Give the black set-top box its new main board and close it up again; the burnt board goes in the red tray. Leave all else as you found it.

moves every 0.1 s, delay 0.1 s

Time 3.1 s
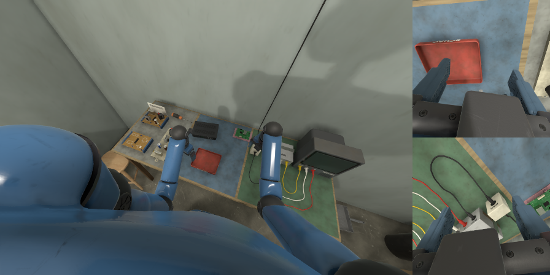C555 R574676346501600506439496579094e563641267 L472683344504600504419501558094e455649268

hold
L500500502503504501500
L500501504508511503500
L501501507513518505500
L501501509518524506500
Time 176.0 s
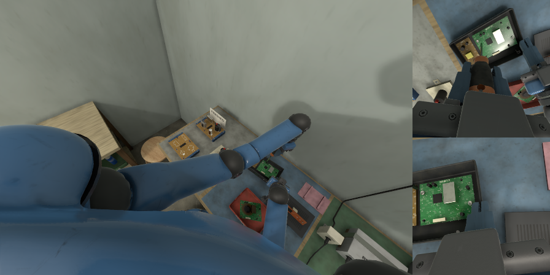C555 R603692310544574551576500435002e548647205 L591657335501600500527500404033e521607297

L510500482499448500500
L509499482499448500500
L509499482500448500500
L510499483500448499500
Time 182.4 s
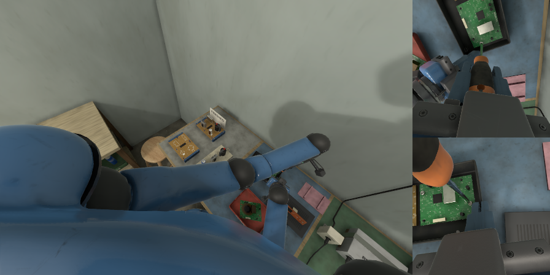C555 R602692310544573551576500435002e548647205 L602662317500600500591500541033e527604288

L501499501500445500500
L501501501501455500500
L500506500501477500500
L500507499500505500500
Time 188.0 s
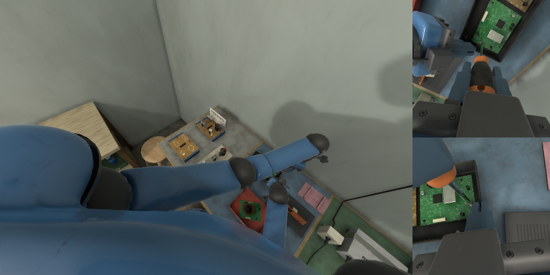C555 R602692310544573551576500435002e548647205 L602664317500600500541500591033e528603288

L499503499500545500500
L499503499500555500500
L499503499500557500500
L498503500500557500500
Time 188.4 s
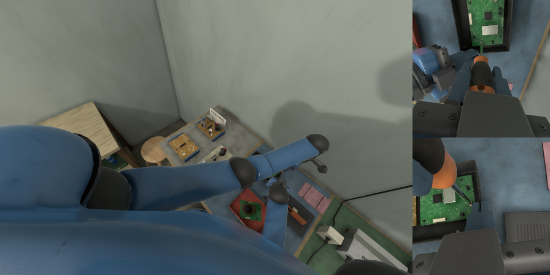C555 R603692311544573551576500435002e548647206 L602664317499600500588501547033e528603288

L498503500500556500500
L498503500500556500500
L498503500500557500500
L498503501500557500500
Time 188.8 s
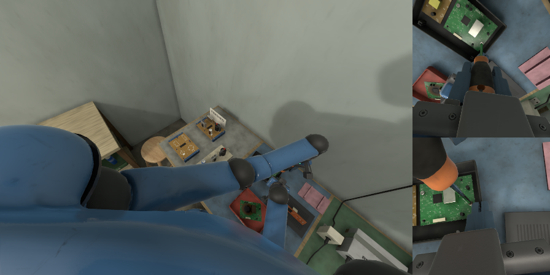C555 R603692311544573551576500435002e548647206 L602664317500600500593500464033e528604288

L498503501500557500500
L499503501501557500500
L499503502501557500500
L499503502500557500500
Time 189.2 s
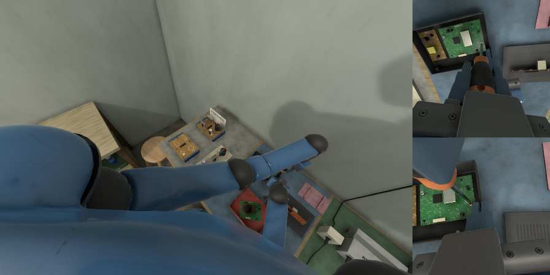C555 R603692311544573551576500435002e548647206 L601664317499600500534500406033e527605288

L499503502500557500500
L500503502501556500500
L500503502501556500500
L501503502500557500500
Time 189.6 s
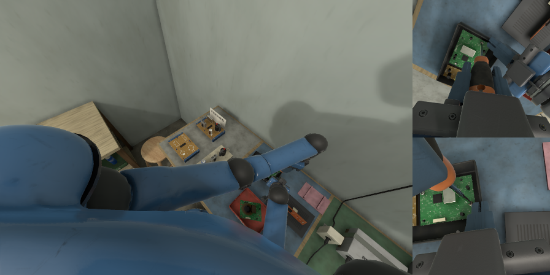C555 R603692311544573551576500435002e548647206 L601664317499600500451500413033e527604288

L501503502500557500500
L501503501500557499500
L501503501500557499500
L501503501500556499500
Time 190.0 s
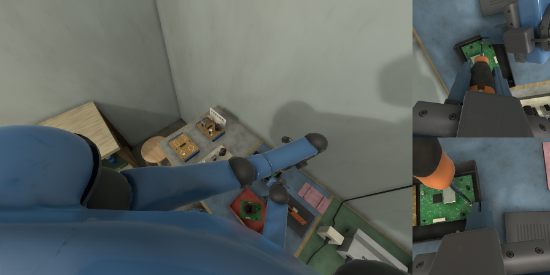C555 R603692311544573551576500435002e548647206 L602664318499600500402499480033e528603289

L501502500500553499500
L501498500501533500500
L501495500501508500500
L500494501500479500500
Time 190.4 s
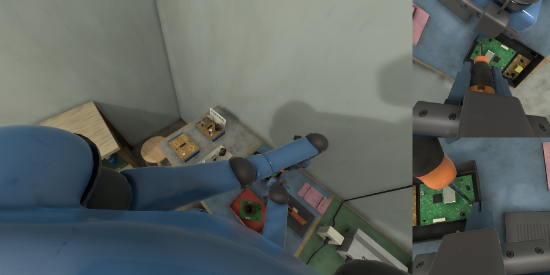C555 R602692310544573551576500435002e548647205 L602663318499600500408499538033e528603288

L498497500500456500500
L498499500500446500500
L498500499500444500500
L499500499500444500500
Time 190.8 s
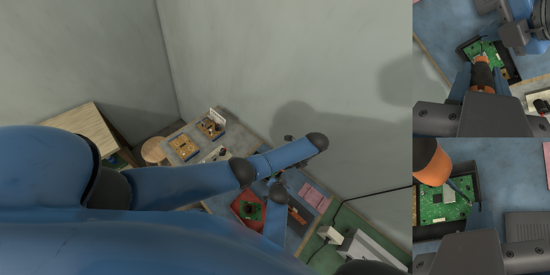C555 R602692310544573551576500435002e548647205 L601662318500600500404500473033e527603288

L499500499500445500500
L499500499500445500500
L499500499500444500500
L499499498500444500500
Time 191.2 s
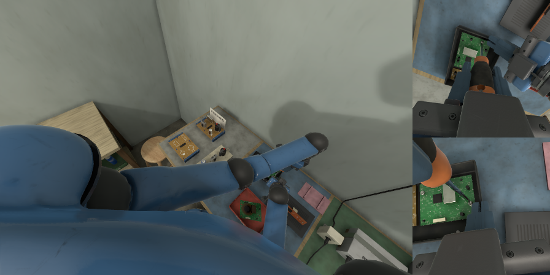C555 R602692310544573551576500435002e548647205 L601662317500600500467500406033e527605288

L500499498500445500500
L500500499500445500500
L501499499500444500500
L501499499500444500500
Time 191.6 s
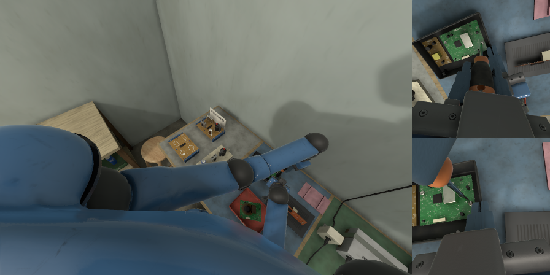C555 R602692310544573551576500435002e548647205 L601662317500600500540500408033e527605288

L501499499501445500500
L501500499501445500500
L501500499500444500500
L501500500500444499500
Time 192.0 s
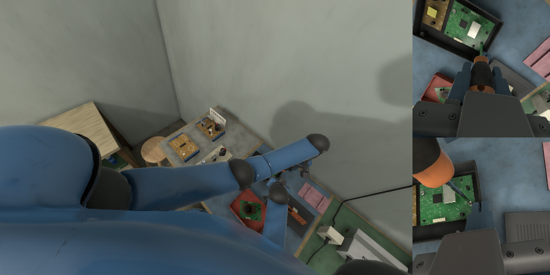C555 R602692310544573551576500435002e548647205 L602662316499600500598501480033e527604288

L501499500500444499500
L501499500500444500500
L501500501500444500500
L501500501500445500500
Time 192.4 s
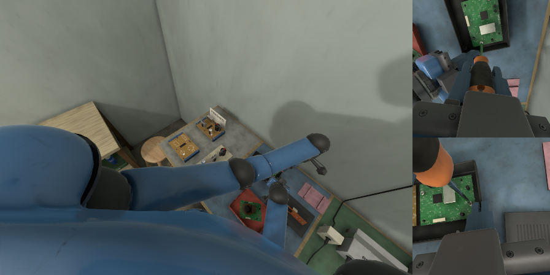C555 R602692310544573551576500435002e548647205 L602662317500600500579500561033e528603288

L501499501500449500500
L501499501500468500500
hold
L500499500501498500500
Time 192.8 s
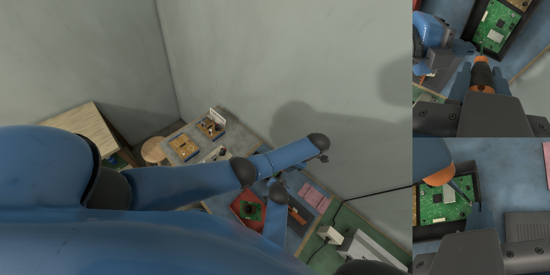C555 R602692310544573551576500435002e548647205 L602662317500600500540500592033e528602288

hold
hold
L500504500
L500508500500504500500
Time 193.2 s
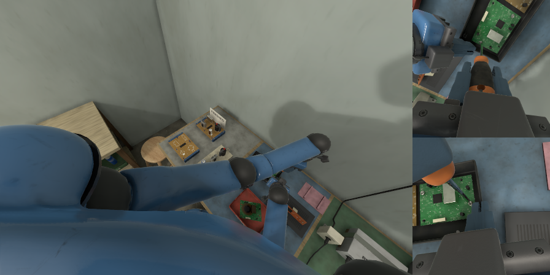C555 R602692310544573551576500435002e548647205 L602663317499600501540500592033e528602288

L500505499500524500500
L499503500500545500500
L499503500500554500500
L498503500500556500500
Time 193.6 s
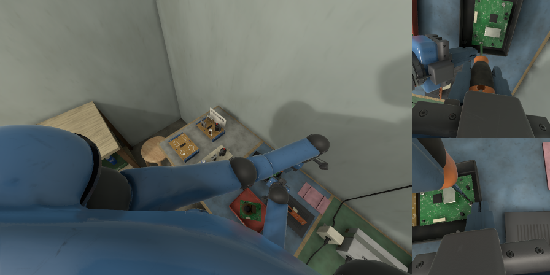C555 R603692311544573551576500435002e548647206 L602664317499600500576500564033e528602288

L498503500500556500500
L498503500500556500500
L498503500500557500500
L498503500500556500500
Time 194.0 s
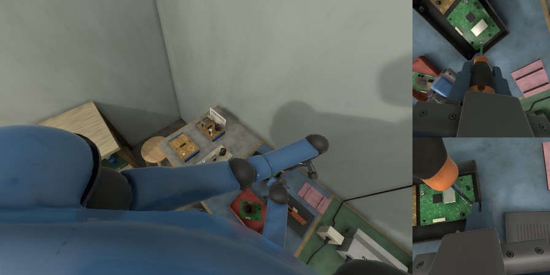C555 R603692311544573551576500435002e548647206 L602664317500600500599500485033e528604288

L498503501500556500500
L499503501500556500500
L499503501500556500500
L499503502501557500500
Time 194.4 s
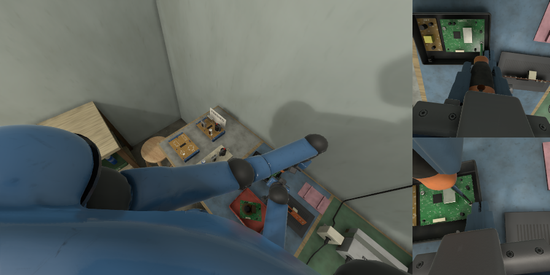C555 R603692311544573551576500435002e548647206 L601664317499600500553500415033e527604288

L499503502500557500500
L499503502500556500500
L500503502501556499500
L500503502501556499500
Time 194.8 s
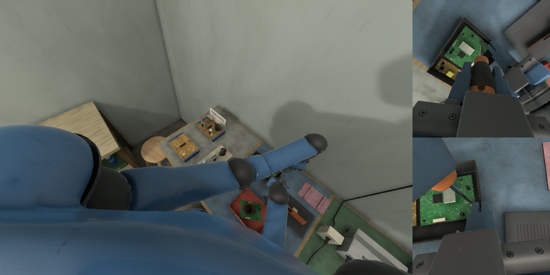C555 R603692311544573551576500435002e548647206 L601664317499600500471500404033e527604288

L501503502500557500500
L501503502500556500500
L501503501500556499500
L501503501500556499500
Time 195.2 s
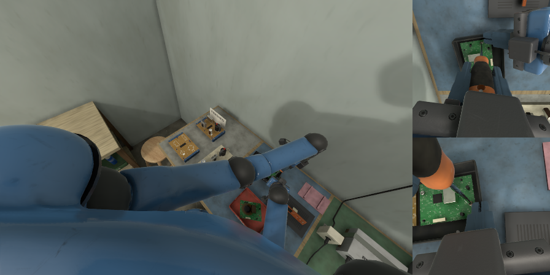C555 R603692311544573551576500435002e548647206 L601664318499600500405499470033e528603289

L501503501501556500500
L502502501500553500500
L501498501500533500500
L500495500501507499500
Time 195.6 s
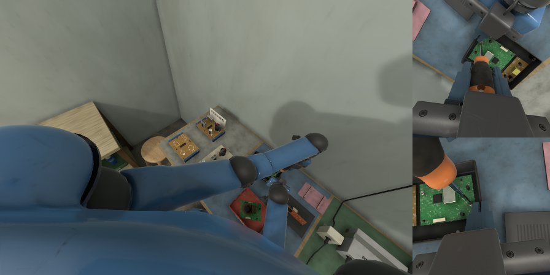C555 R603692311544573551576500435002e548647206 L602664318499600500407499536032e528602289

L499495500501478499500
L498497500500455500500
L498498500500446500500
L499499500500445500500
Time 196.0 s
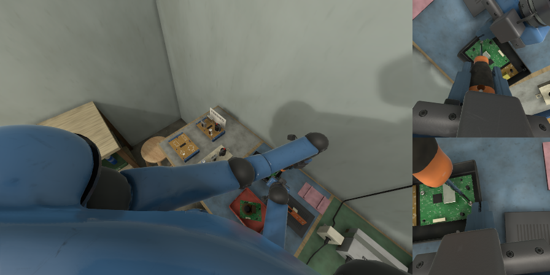C555 R602692310544573551576500435002e548647205 L601662318500600500400500494033e527604288

L499500499500445500500
L499500499500445500500
L499500498500444500500
L499499498500444500500
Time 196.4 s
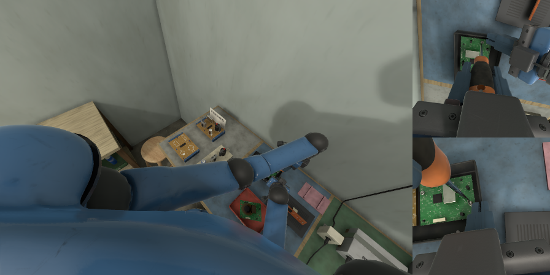C555 R602692310544573551576500435002e548647205 L601662318500600500439500421033e527604288

L500499498500445500500
L500500499500445500500
L500500499500444500500
L501499499500444500500
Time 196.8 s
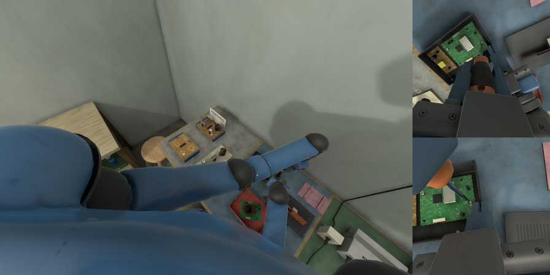C555 R602692310544573551576500435002e548647205 L601662317499600500519500402032e527605288

L501499498500445500500
L501500499500445499500
L501500499501444500500
L501499500500444500500
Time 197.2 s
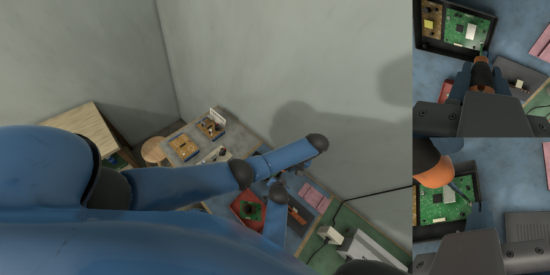C555 R602692310544573551576500435002e548647205 L601663316499600500592501460032e527604288

L502499500500445499500
L501500500500445500500
L501500500500444500500
L501499501500444500500
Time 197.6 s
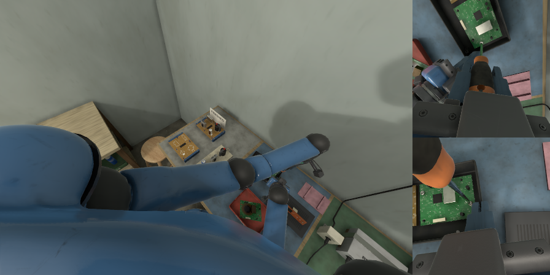C555 R602692310544573551576500435002e548647205 L602663317500600500590500543032e528603288

L501499501500444500500
L501500501501448500500
L500504501501468500500
L500507500500493500500
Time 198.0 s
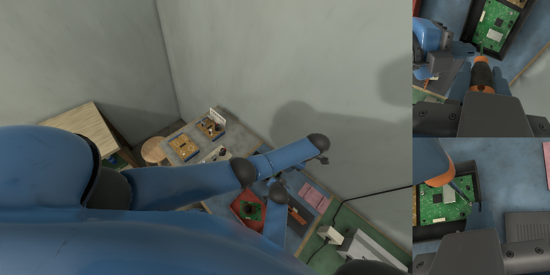C555 R602692310544573551576500435002e548647205 L602663317500600500541500591032e528603288

L500505500500522500500
L499503499500545500500
L499503499500555500500
L499503499500556500500
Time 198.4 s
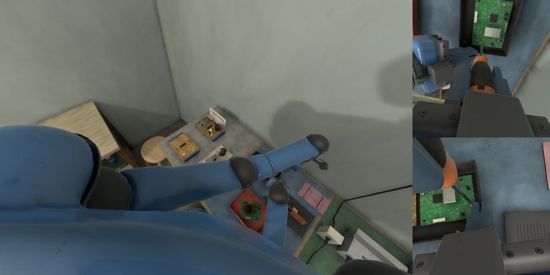C555 R603692311544573551576500435002e549647206 L602664317499600500583500556032e528602288

L498503500500557500500
L498503500500557500500
L498503500500557500500
L498503501500557500500
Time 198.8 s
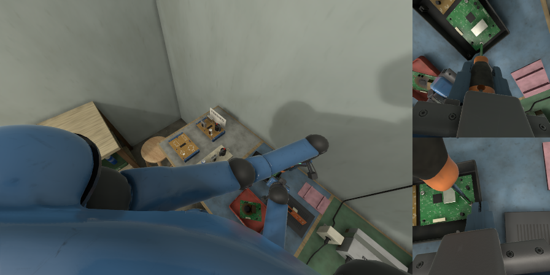C555 R603692311544573551576500435002e548647206 L602664316500600500599500485032e528604288

L498503501500556500500
L498503501500556500500
L499503501501557500500
L499503502501557500500
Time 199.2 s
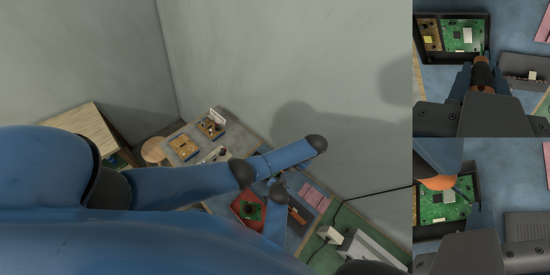C555 R603692311544573551576500435002e548647206 L601664317500600500553500415032e527604288

L499503502500557500500
L499503502500557500500
L500503502501557500500
L500503502501557500500
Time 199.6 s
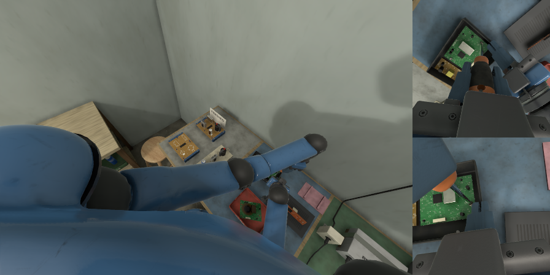C555 R603692311544573551576500435002e548647206 L601664317499600500461500408032e527604288

L500503502500556500500
L501503502500556500500
L501503502500557499500
L501503501500557499500
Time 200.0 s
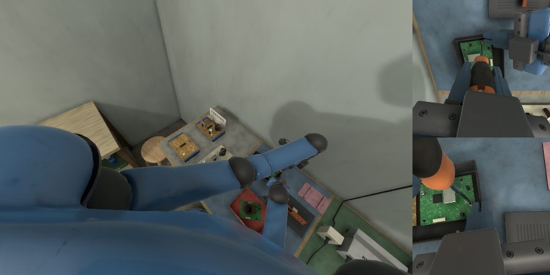C555 R603692311544573551576500435002e548647206 L601664318499600500409499459032e528603289

L501503501501557499500
L502503500501553500500
L501503501500533500500
L500503501500512499500
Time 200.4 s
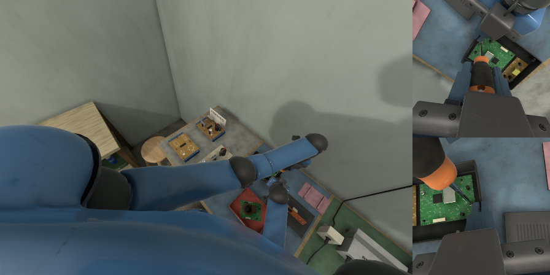C555 R603692311544573551576500435002e548647206 L602664318499600500407499538032e528602289

hold
hold
L500498500
L500495500501497500500
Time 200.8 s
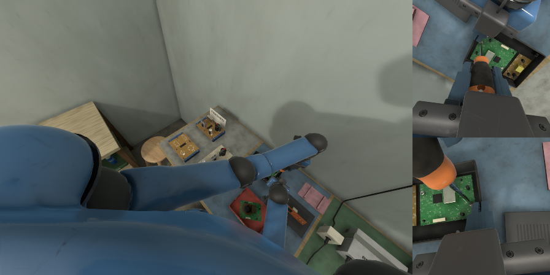C555 R603692310544573551576500435002e548647206 L602664318500600500408500540032e528603289

L500495500501477500500
L499497500500455500500
L498499500500446500500
L498499500500445500500
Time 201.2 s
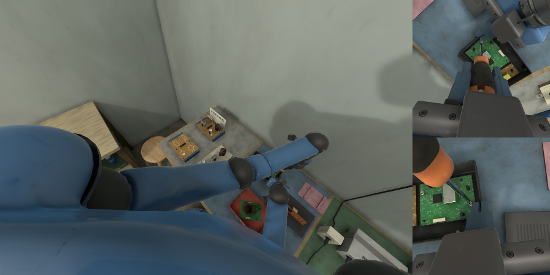C555 R602692310544573551576500435002e548647205 L601663318500600501401500484032e527604288

L499500499500445500500
L499500499500444500500
L499500499500444500500
L499500498500444500500
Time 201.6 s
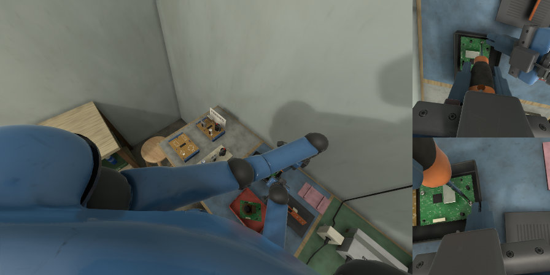C555 R602692310544573551576500435002e548647205 L601663318500600500448500415032e527605288

L500499498500445500500
L500499498500445500500
L500499499500444500500
L501500499500444500500
